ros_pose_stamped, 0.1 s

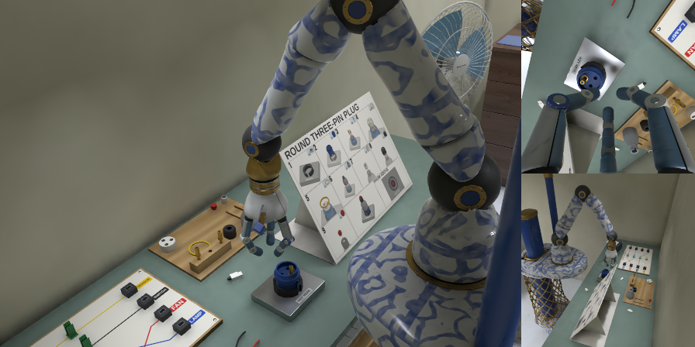R 401 115 129, 1 1 -100, 100 3 1, 29, tips 0 -22 146, 20 11 146, -19 11 147. Base. Camera -148 714 795, 58 -63 -51, -76 -64 -8
pose: {position: {x: 0.4008, y: 0.1149, z: 0.1289}, orientation: {x: -0.696, y: -0.718, z: -0.009, w: 0.001}}
gripper: {position: 0.0288}
thumb: {thumb_x: 0.0000, thumb_y: -0.0224, thumb_z: 0.1464}
index: {index_x: 0.0195, index_y: 0.0113, index_z: 0.1463}
middle: {middle_x: -0.0190, middle_y: 0.0114, middle_z: 0.1467}
base: {forward: 0.0000, left: 0.0000, turn_left: 0.000}

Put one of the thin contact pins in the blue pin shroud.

pose: {position: {x: 0.4556, y: 0.1290, z: 0.1291}, orientation: {x: -0.706, y: -0.709, z: -0.006, w: 0.001}}
gripper: {position: 0.0330}
thumb: {thumb_x: 0.0000, thumb_y: -0.0236, thumb_z: 0.1463}
index: {index_x: 0.0213, index_y: 0.0122, index_z: 0.1463}
middle: {middle_x: -0.0208, middle_y: 0.0123, middle_z: 0.1466}
base: {forward: 0.0001, left: -0.0001, turn_left: 0.000}
